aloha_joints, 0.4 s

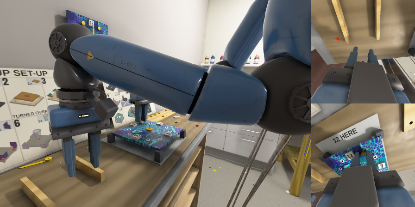R joints -21 17 81 0 -98 34, 510 -47 930, 0 0 -100, -22 -98 0, 22. L joints 15 -3 110 0 -107 -34, 399 304 948, 0 0 -100, -32 -95 0, 34. Torso joints 816. Base. Camera 145 461 1136, 49 -85 -21, -86 -51 5
[0.270, -0.060, 1.922, 0.001, -1.862, -0.599, 0.36, -0.373, 0.301, 1.414, 0.001, -1.717, 0.592, 0.23, 0.816, 0.000, 0.000, 0.000]

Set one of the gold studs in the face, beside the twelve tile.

[0.270, -0.060, 1.921, 0.001, -1.861, -0.599, 0.36, -0.426, 0.360, 1.336, 0.001, -1.700, 0.645, 0.08, 0.816, 0.000, 0.000, 0.000]
